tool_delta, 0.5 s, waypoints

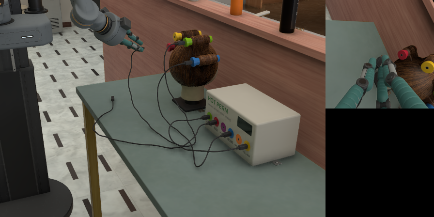R -91 433 1489, 51 55 66, 33 -84 44, 15. Base. Camera 659, 0 42 91, 100 0 0

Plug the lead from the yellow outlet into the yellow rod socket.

R432547485500461526485 B500500500
